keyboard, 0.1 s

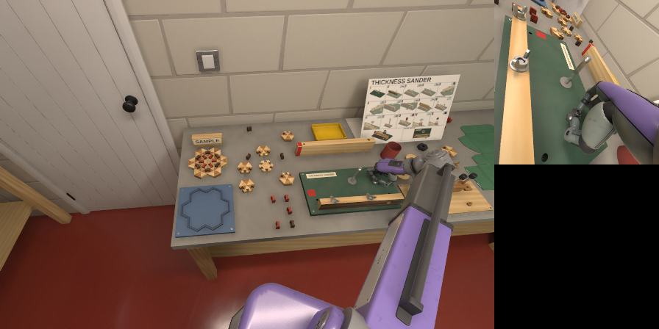R 537 796 522, 1 100 1, -77 0 64, 0, tips 19 33 103, 18 63 104, 7 33 70, -8 29 64, -17 31 57. Base. Camera 831, 0 80 61, 100 0 0

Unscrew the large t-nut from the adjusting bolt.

> a1 q11 x1
